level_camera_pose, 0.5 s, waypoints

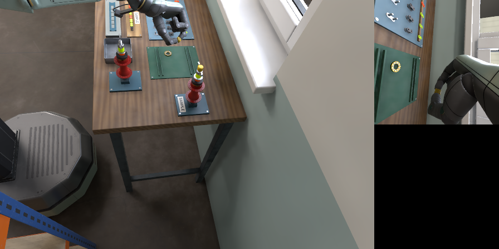R 49 574 693, 55 70 -45, 63 1 78, 3, tips 23 39 128, 25 68 131, 8 54 76, -13 52 68. Base. Camera 1467, 11 85 52, 99 -13 0
R512643423555570455563501578003t500500500i500500500m500500500r500500500 B500500500

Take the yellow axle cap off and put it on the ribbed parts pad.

R513667425557569455562500579000t501506497i501494497m500500501
